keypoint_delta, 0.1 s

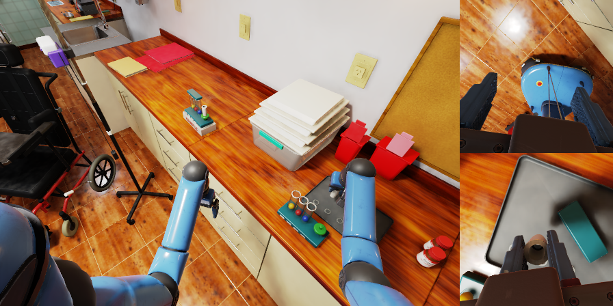R 419 731 497, 11 94 33, 95 0 -32, 28. L -103 747 416, 0 100 0, 96 0 -28, 94. Base. Camera 829, 0 73 69, 100 0 0

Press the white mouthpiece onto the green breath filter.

R471484454522501489471500507 L500500500 B500500500
